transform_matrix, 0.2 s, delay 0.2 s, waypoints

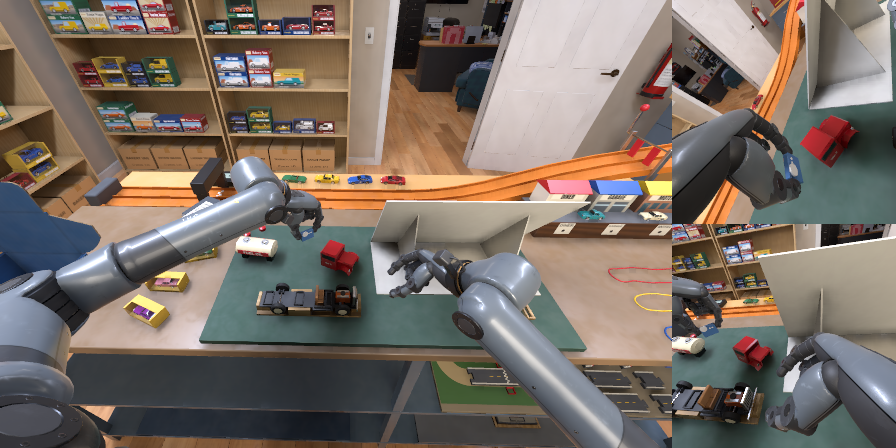R 523 13 144, -15 65 -74, 99 9 -11, 25, tips 17 18 124, 26 75 125, 6 44 75, -13 40 66. L 616 255 148, 6 5 -100, -89 46 -3, 17, tips 17 -22 124, 25 -68 125, 6 -45 65, -13 -42 58. Base. Camera 131 25 617, 73 23 -65, 29 -96 0
right matrix: 0.008 0.989 -0.146 0.523 0.753 0.091 0.652 0.013 0.658 -0.115 -0.744 0.144; gripper: 0.025; thumb: 0.017 0.018 0.124; index: 0.026 0.075 0.125; middle: 0.006 0.044 0.075; ring: -0.013 0.040 0.066
left matrix: -0.460 -0.886 0.056 0.616 -0.885 0.463 0.052 0.255 -0.072 -0.025 -0.997 0.148; gripper: 0.017; thumb: 0.017 -0.022 0.124; index: 0.025 -0.068 0.125; middle: 0.006 -0.045 0.065; ring: -0.013 -0.042 0.058
base: 0.000 0.000 0.000

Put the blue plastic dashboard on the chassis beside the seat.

right matrix: -0.004 0.989 -0.145 0.523 0.751 0.099 0.652 0.012 0.660 -0.106 -0.744 0.144; index: 0.027 0.075 0.125; middle: 0.006 0.044 0.074
left matrix: -0.860 -0.507 0.063 0.593 -0.507 0.862 0.013 0.227 -0.061 -0.020 -0.998 0.148; gripper: 0.003; thumb: 0.018 -0.030 0.123; index: 0.025 -0.061 0.123; middle: 0.006 -0.044 0.066; ring: -0.013 -0.042 0.059
